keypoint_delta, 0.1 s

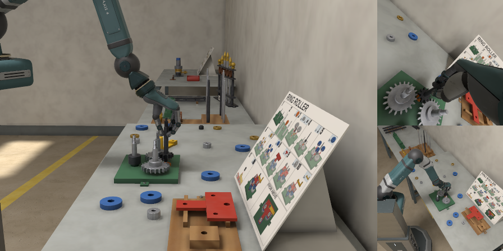R -65 311 1216, 1 100 2, 100 0 -6, 5, tips 15 32 124, 24 51 126, 6 53 125. Base. Camera 437, 0 23 97, 100 -1 0

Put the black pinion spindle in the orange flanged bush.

R500504499505500502495500502t501511497i497492497m500496498 B500500500
